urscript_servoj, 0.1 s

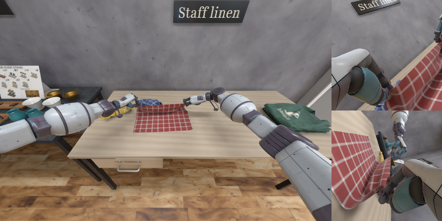R joints 83 33 -58 51 -51 60 53, 943 -178 902, 57 42 -70, -29 91 30, 0, tips 22 70 145, 34 56 150, 5 68 154. L joints 90 53 -88 85 52 2 25, 896 221 927, 50 -35 -79, -65 45 -61, 0, tips 18 -52 153, 30 -62 155, 3 -62 154. Torso joints 482. Base. Head 0 40. Camera 200 0 1455, 76 0 -64, 0 -100 0
servoj([1.4413, 0.5679, -1.0179, 0.8980, -0.8938, 1.0408, 0.9307]) # right
rq_move(255) # right
set_thumb([0.022, 0.070, 0.145]) # right
set_index([0.034, 0.056, 0.150]) # right
set_middle([0.005, 0.068, 0.154]) # right
servoj([1.5738, 0.9257, -1.5327, 1.4886, 0.9127, 0.0295, 0.4351]) # left
rq_move(255) # left
set_thumb([0.018, -0.052, 0.153]) # left
set_index([0.030, -0.062, 0.155]) # left
set_middle([0.003, -0.062, 0.154]) # left
set_torso([0.482])
set_base([0.000, 0.000, 0.0000])
set_head([0.0004, 0.7001])

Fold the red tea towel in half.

servoj([1.4351, 0.5771, -1.0181, 0.9171, -0.8946, 1.0329, 0.9366]) # right
set_thumb([0.026, 0.086, 0.135]) # right
set_index([0.029, 0.046, 0.144]) # right
set_middle([0.007, 0.056, 0.148]) # right
servoj([1.5625, 0.9327, -1.5213, 1.4986, 0.9103, 0.0269, 0.4311]) # left
set_thumb([0.026, -0.091, 0.133]) # left
set_index([0.028, -0.035, 0.141]) # left
set_middle([0.007, -0.049, 0.148]) # left
set_base([0.000, 0.000, -0.0001])
set_head([0.0004, 0.6977])
